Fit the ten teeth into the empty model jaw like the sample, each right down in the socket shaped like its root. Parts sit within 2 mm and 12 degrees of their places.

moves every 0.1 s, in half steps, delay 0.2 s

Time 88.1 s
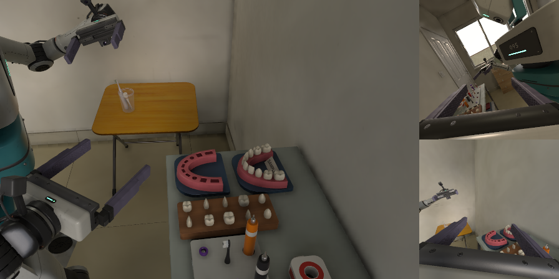C537 R456604381541507591590511458128e368643333 L420589472508507401405531494128e348621537

hold
B505500494
B518500479
B533499463
B542498455
R502502500 B539498458
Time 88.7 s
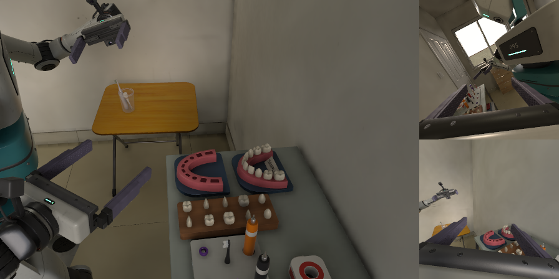C537 R458604379545507589588511454128e368643334 L426589472504507400405531498128e354621539

R498500498 B526499470
hold
R496498499
hold
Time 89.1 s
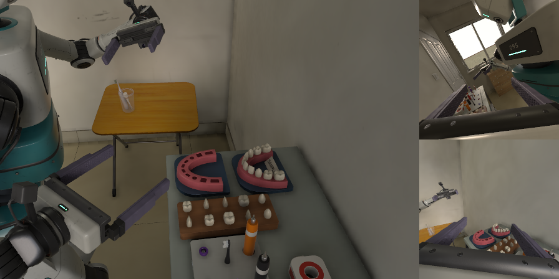C537 R467604374555507583583511445128e372643340 L445590470493507400405531509128e383621544

hold
hold
hold
R506524515495496503460
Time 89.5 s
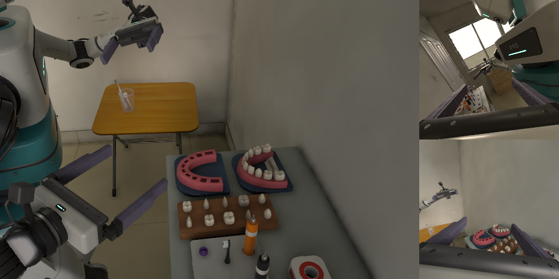C537 R466604374554507584583511445128e372643340 L444589470494507400405531508128e383621544

R516550532489492505460
R520572547483488508460
R519584555476484511500
R517586555472482512460
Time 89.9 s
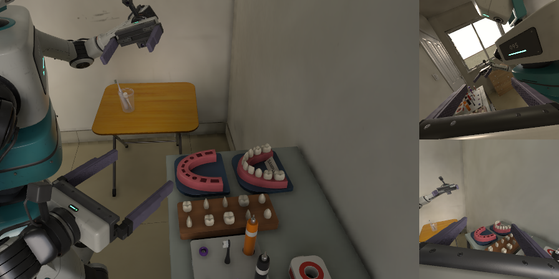C537 R469614380549515586586511449127e374643339 L444589470494507400405531508128e383621544

R516582549470482512460
R510574542468482510460
R508566533469480508462
R505558525469480508500
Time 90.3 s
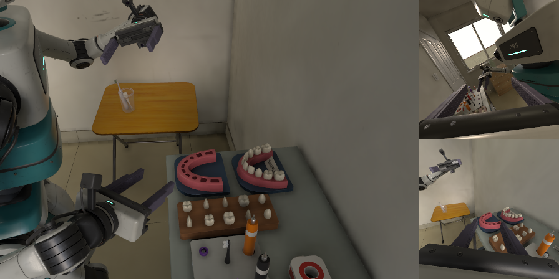C537 R472632392534537586591508460047e383642331 L444589470494507400405531508128e383621544

R505552519469480508500
R504546513469480506500
R505540507469480504500
R506532501469480504500
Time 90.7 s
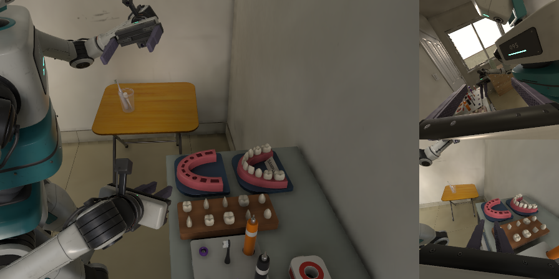C537 R474644396519558579596505474028e397637321 L444589470494507400405531508128e383621544

R508526497469480502500
R511520493470480500500
R516516488470478500500
R520508485470478500500
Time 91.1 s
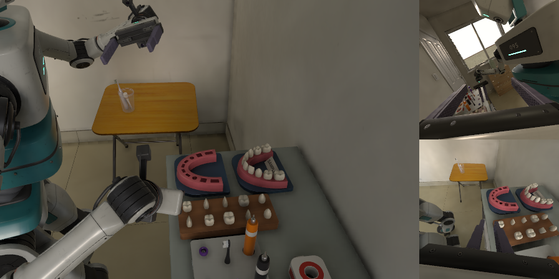C537 R475649396507574567599503486028e409631316 L444589470494507400405531508128e383621544

R527502483470480498500
R534496485470480498500e587442500
R541492483470480496500e585452514
R544500486474482496500
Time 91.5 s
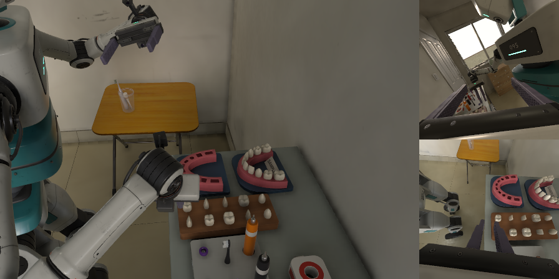C537 R480651393498587549600501502028e428619311 L444589470494507400405531508128e383621544

R542514492480486495500
R524522499488492496500
R508524501
R502516500
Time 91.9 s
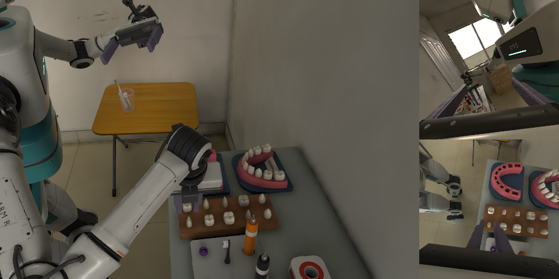C537 R489653390495595531599500515028e444613316 L444589470494507400405531508128e383621544

R500508502
hold
hold
R500500500
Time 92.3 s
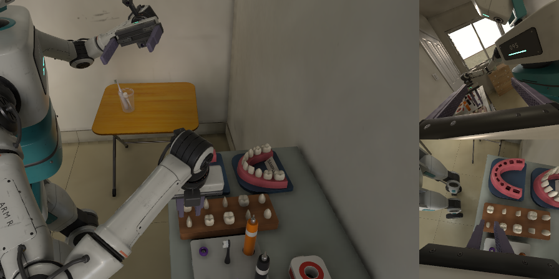C537 R489655390495595531599500515028e444614316 L444589470494507400405531508128e383621544

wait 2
R500520500
R500540500
R498540500
R500528500
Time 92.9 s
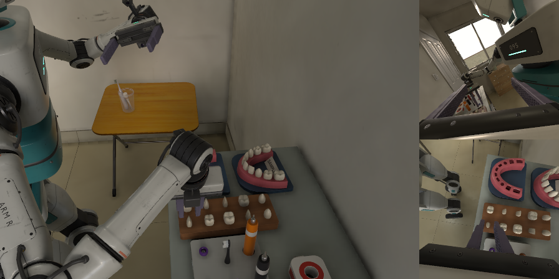C537 R489657390496595531599500514028e443614316 L444589470494507400405531508128e383621544

R500518500
R500510500
hold
hold
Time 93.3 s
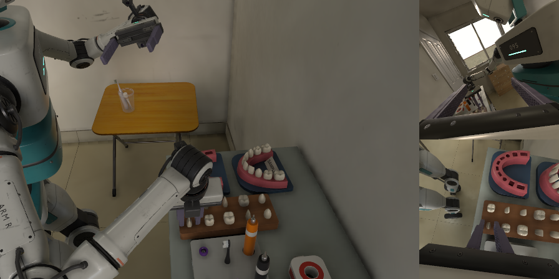C537 R489664390496595531599500515028e441616316 L444589470494507400405531508128e383621544

R500500500
hold
R500500500500500500472
hold
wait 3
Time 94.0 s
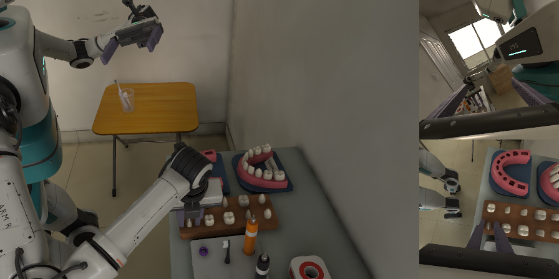C537 R489664390496595531599500515022e441616316 L444589470494507400405531508128e383621544

hold
R500496500
R500474500
R500450502
R498428512500498500500
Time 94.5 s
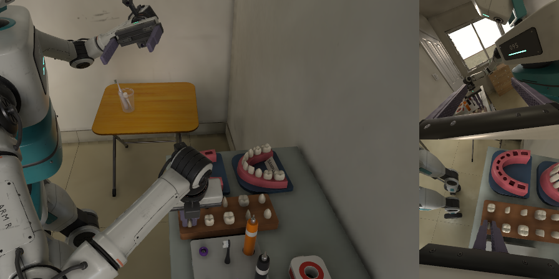C537 R489664390496595531599500514011e441616316 L444589470494507400405531508128e383621544

R496420526500494500500e540482520
R490442557500490502500e553488538
R486470585500486502500e559498553
R487488597502484500500e558500562
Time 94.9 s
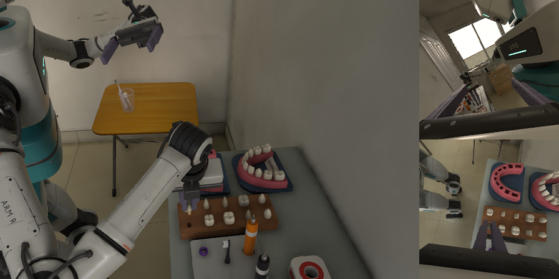C537 R489650393495595531599499516011e447612318 L444589470494507400405531508128e383621544

R486496599502484500500e553504568
R486500599502484500500e548510577
R487502597502484500500e544500575
R486504589502484498500e537498570
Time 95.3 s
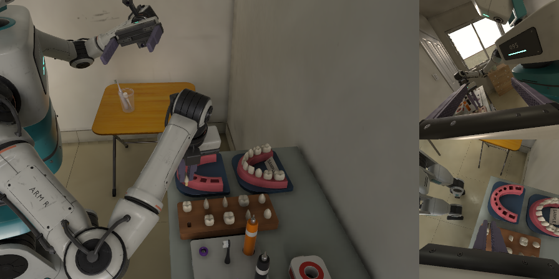C537 R486646413491595530596501528011e460612332 L444589470494507400405531508128e383621544

R489506577500488498500e527504564
R493510553500492500500
R496510530502496500500
R498510512
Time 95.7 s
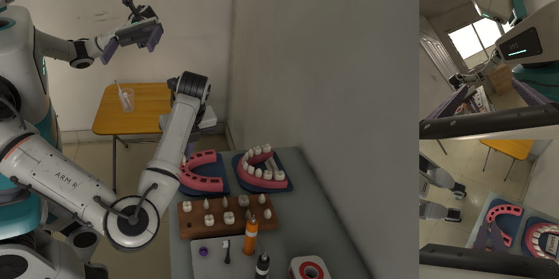C537 R483647432488595528592500538011e469613348 L444590470494507400405531508128e383621544

R500506502
hold
R500502500
hold
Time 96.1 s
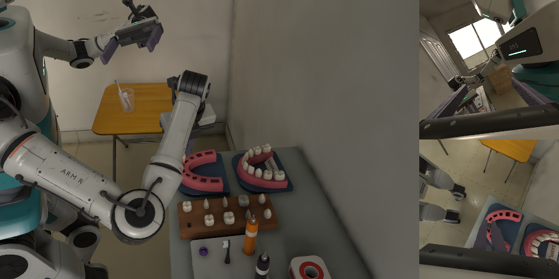C537 R483649436487595529592500540011e469614351 L444589470494507400405531508128e383621544

hold
hold
R500520498
R500538498
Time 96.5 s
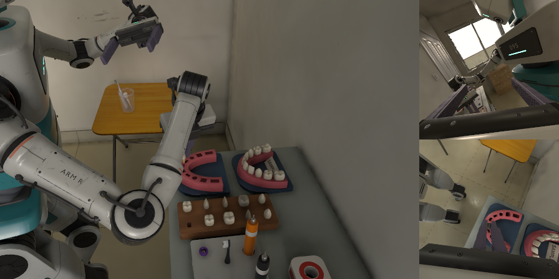C537 R483649436487595529592500540011e469614351 L444589470494507400405531508128e383621544

R500540500
R500532500
R500526500
R500522500
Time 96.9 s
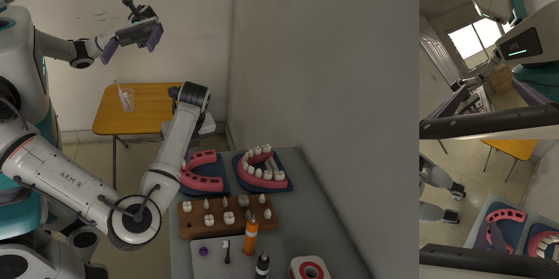C537 R483656436487595529592500540011e467616350 L444589470494507400405531508128e383621544

R500518500
R500516500
hold
hold
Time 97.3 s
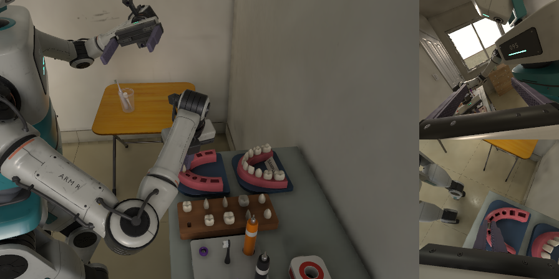C537 R483661436487595529592500540011e466618349 L444589470494507400405531508128e383621544

hold
R500500500500500500517
hold
hold
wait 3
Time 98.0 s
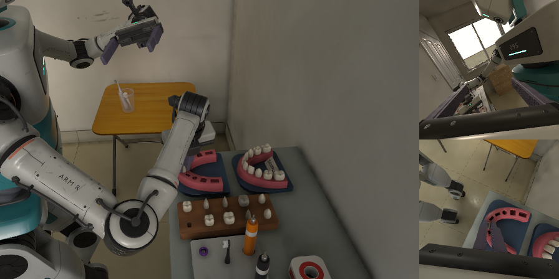C537 R483661436487595529592500540017e466618349 L444589470494507400405531508128e383621544

R500488500
R500468500
R508454487500502500500
R519454462500508500500
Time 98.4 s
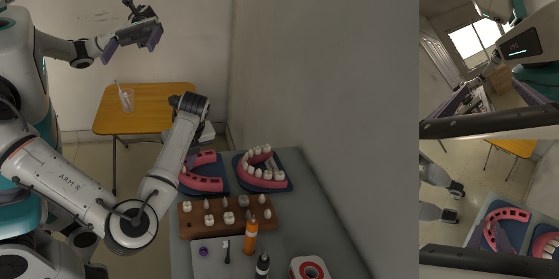C537 R483659436487595529592500540028e467617349 L444589470494507400405531508128e383621544

R532468440500514500500
R541486425500518500500
R543496421502520500500
R545500419502520500500
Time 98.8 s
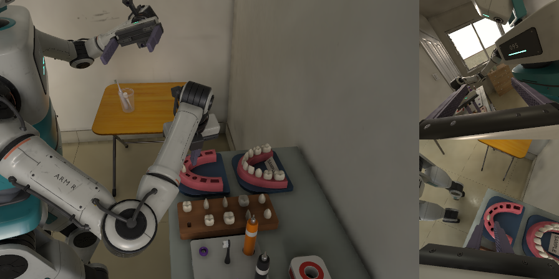C537 R487651429489595530594500534028e466613343 L444589470494507400405531508128e383621544

R541506425500518500500
R535514436500516500500
R524520455500512500500
R513520476
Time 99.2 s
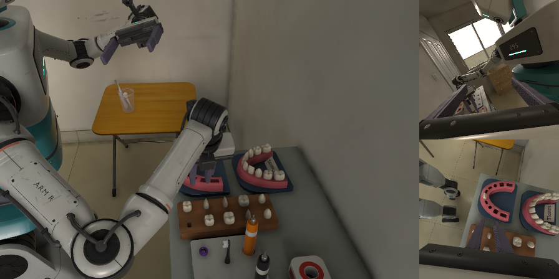C537 R496651411494594532598500520028e460609330 L444589470494507400405531508128e383621544

R505516491
hold
R500504500
hold
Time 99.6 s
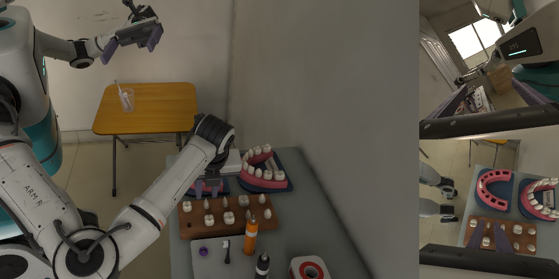C537 R499655405495594533599500515028e457608325 L444589470494507400405531508128e383621544

hold
hold
R500518500
R500536502
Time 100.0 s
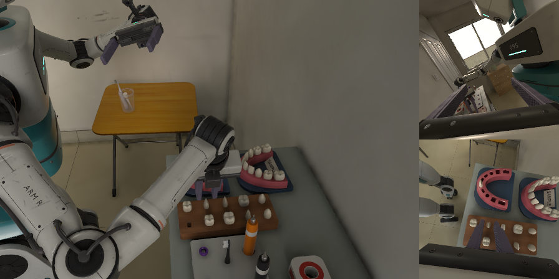C537 R499656405495594532599500515028e457608325 L444589470494507400405531508128e383621544

R500536502e494516503
R500526500e494514503
R500516498500502500500
R500510500
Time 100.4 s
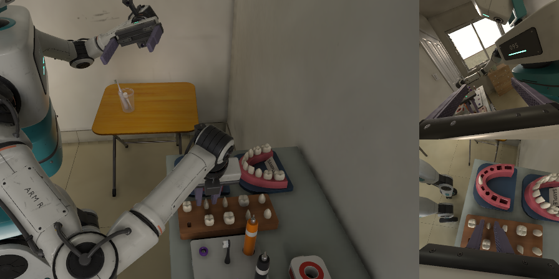C537 R500662405495594532599500515028e456610325 L444589470494507400405531508128e383621544

hold
R500502500
hold
hold
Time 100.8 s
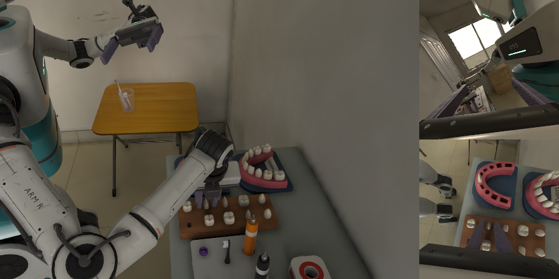C537 R500664405495594532599500514028e455611325 L444589470494507400405531508128e383621544

R500500500500500500472
hold
hold
hold
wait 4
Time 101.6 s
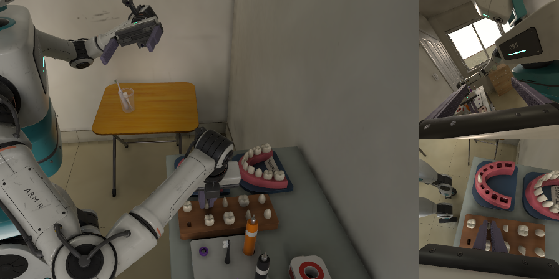C537 R500664405495594532599500514011e455611325 L444589470494507400405531508128e383621544

R500484500
R500458500
R497432508
R489418525500504500500
R477430549500512502500
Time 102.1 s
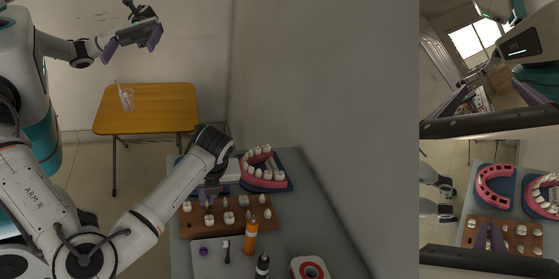C537 R500660405496594533599500514011e456610325 L444589470494507400405531508128e383621544

R463462576500518502500
R455488593500522500500
R454498599500522500500
R457500593500522500500
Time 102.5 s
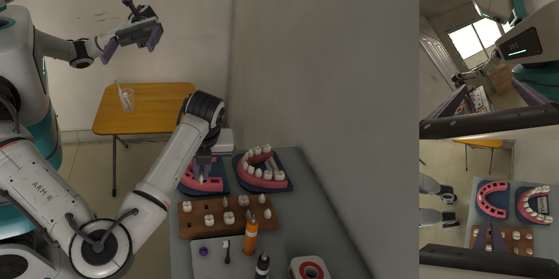C537 R495646415498595533600500506011e462609332 L444589470494507400405531508128e383621544

R460504585502520500500
R468510568502516500500
R480516544500510500500
R489514521500506500500
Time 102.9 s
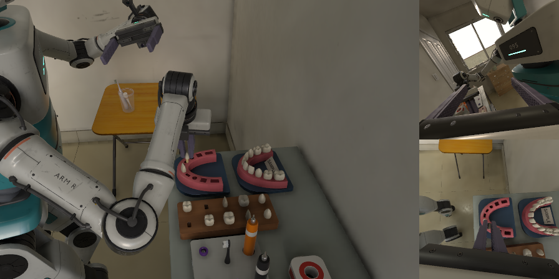C537 R485646436503595532599500490011e468614347 L444589470494507400405531508128e383621544

R495508507
hold
hold
hold
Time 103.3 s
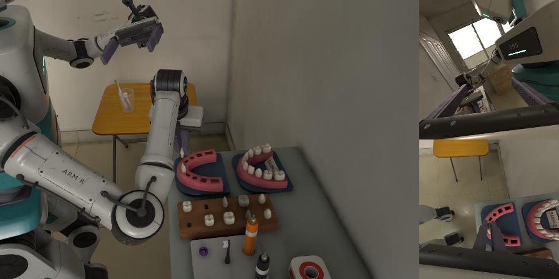C537 R482649442505595532599500484011e468616353 L444589470494507400405531508128e383621544

R502520498
R502538498
R500540500
R500532500
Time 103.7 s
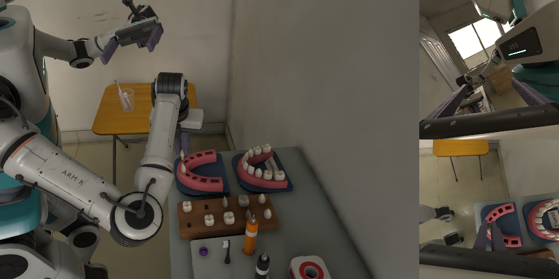C537 R483652442505595532599500484011e468617352 L444589470494507400405531508128e383621544

R500524500
R500522500
R500518500
R500516500
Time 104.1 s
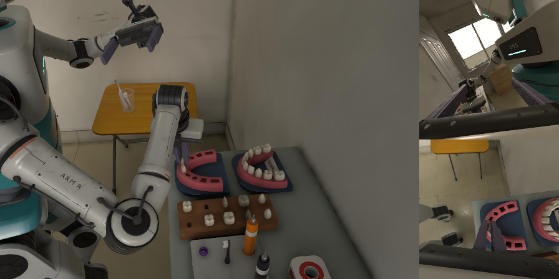C537 R483659442505595532599500485011e465620351 L444589470494507400405531508128e383621544

R500510500
hold
hold
R500502500500500500517
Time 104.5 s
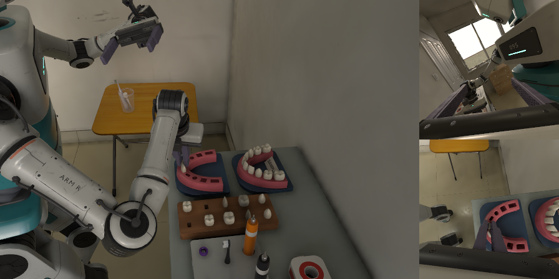C537 R483661442505595532599500484011e465620350 L444589470494507400405531508128e383621544

hold
hold
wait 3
R500482500e501502504
R500456500
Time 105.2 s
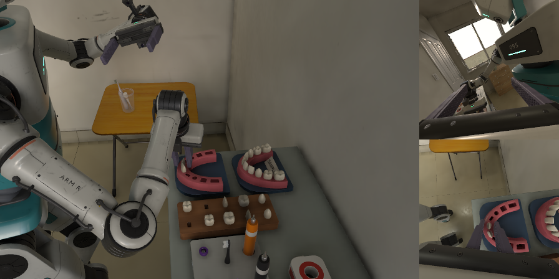C537 R483661442505595532599500484028e465621350 L444589470494507400405531508128e383621544

R515448482500496500500
R541458451500488500500
R560476430502482500500
R567492420502480500500
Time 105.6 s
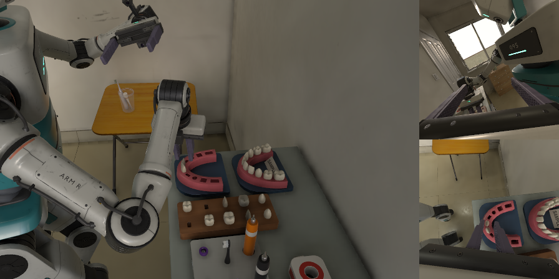C537 R485653439505595532599500487028e466618350 L444589470494507400405531508128e383621544

R570498419500480500500
R570500419500480500500
R567504422500480500500
R560510428500482500500
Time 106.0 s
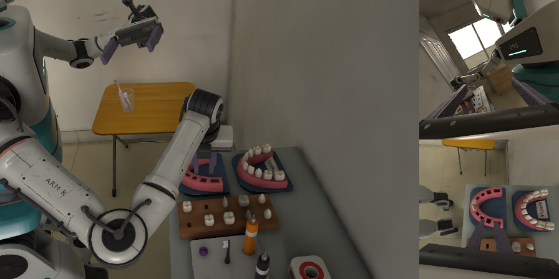C537 R502651419499594534600500504028e464611336 L444589470494507400405531508128e383621544

R546516446500486498500
R526524469500492498500
R512522487
hold
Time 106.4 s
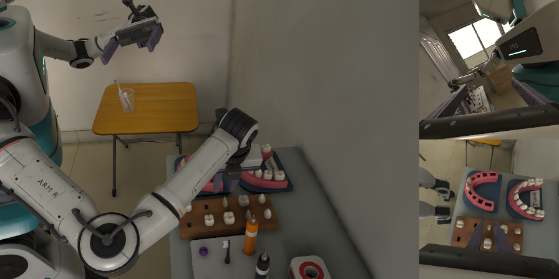C537 R511654407495594534599500514028e463608333 L444589470494507400405531508128e383621544

hold
hold
R498520500
R498540500
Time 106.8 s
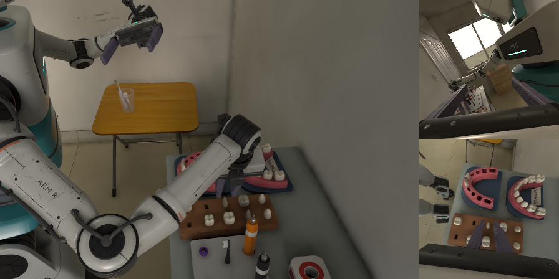C537 R512656407495594534599500514028e463609333 L444589470494507400405531508128e383621544

R500540500
R500526500
R500516500
R500510500
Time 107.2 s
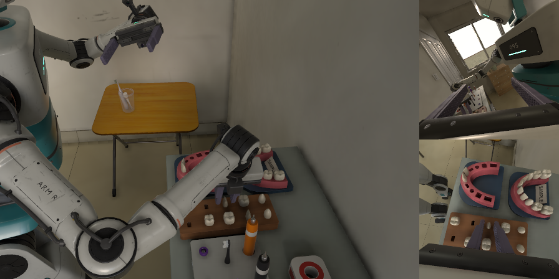C537 R512662406495594534599500514028e462611333 L444589470494507400405531508128e383621544

hold
R500502500
hold
hold
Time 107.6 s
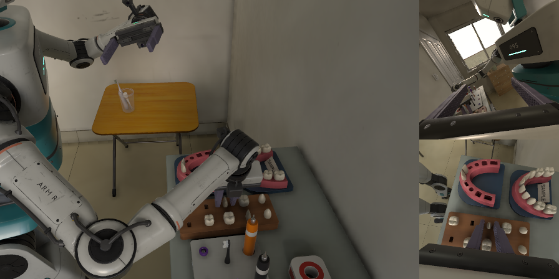C537 R512664406495594534599500514028e461612333 L444589470494507400405531508128e383621544

R500500500500500500472
hold
hold
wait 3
R500496500
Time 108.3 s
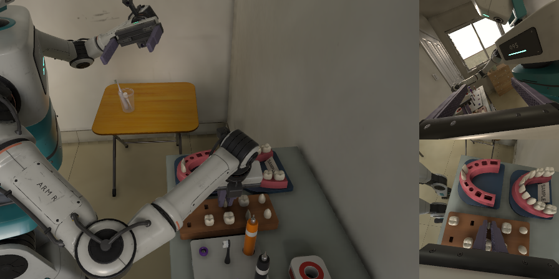C537 R512664406495594533599500514012e461612333 L444589470494507400405531508128e383621544

R500472500
R500446502
R492426511500506500500
R480420528500514502500
R465444552500528502500
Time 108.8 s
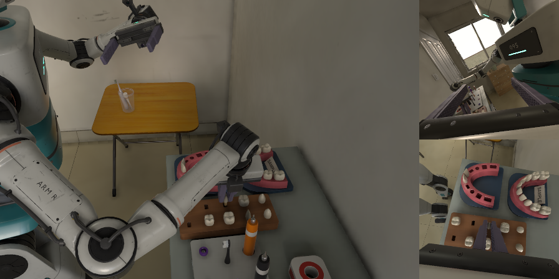C537 R512658407496594534599500514011e462610333 L444589470494507400405531508128e383621544

R451474574500538500500e509516525
R444492583500542500500e509526538
R444498583500546502500
R444500583500546502500
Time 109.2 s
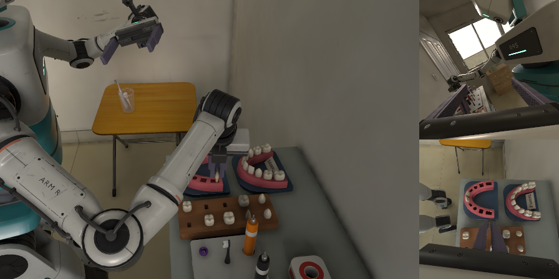C537 R505646417502594534600500495011e465609336 L444589470494507400405531508128e383621544

R444502581502544500500
R447504576502542500500
R455508566502536500500
R469512546500524500500
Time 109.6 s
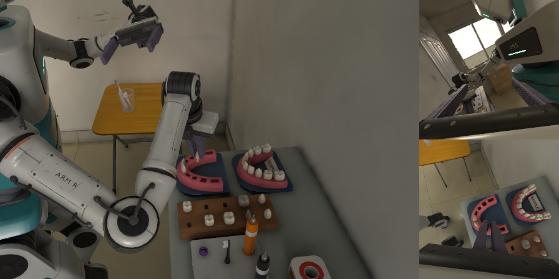C537 R491646438514594531591500458011e469615352 L444589470494507400405531508128e383621544

R482516526500514502500
R493510509
R498504502500502500500
hold
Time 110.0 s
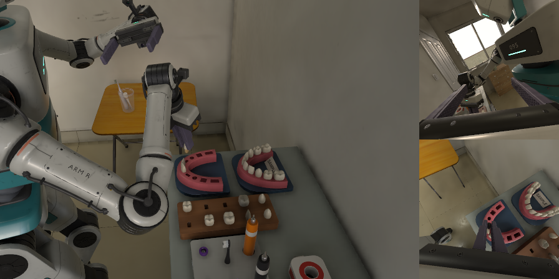C537 R485649446519594528583500444011e469618360 L444589470494507400405531508128e383621544

hold
R500522498
R500540498
R500542500
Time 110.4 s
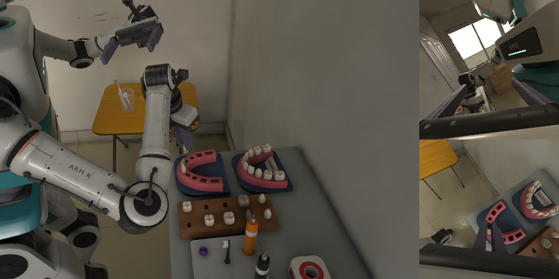C537 R485649447519594528583500444011e469618360 L444589470494507400405531508128e383621544

R500532500
R500526500
R500520500
R500518500
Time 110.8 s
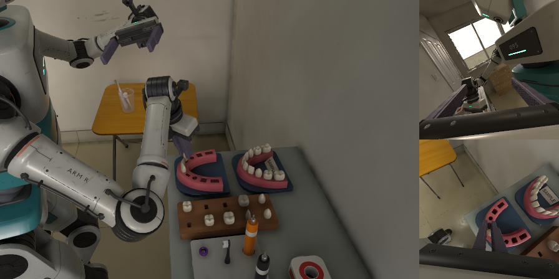C537 R485657447519594528583500444011e467621358 L444589470494507400405531508128e383621544

R500516500
R500510500
hold
hold
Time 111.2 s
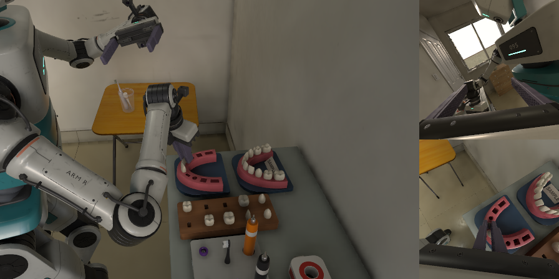C537 R485661447519594528583500444011e466623357 L444589470494507400405531508128e383621544

R500504500500500500521
hold
hold
hold
hold
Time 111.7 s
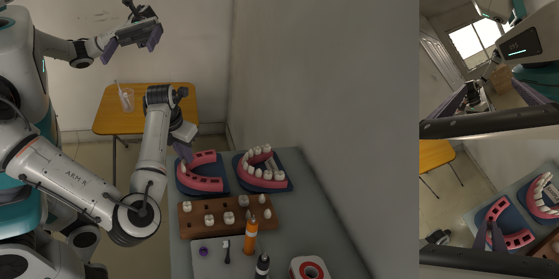C537 R485662447519594528583500444024e465623357 L444589470494507400405531508128e383621544

hold
R500486500
R500462500
R516448490500494500500
R545454470500482500500
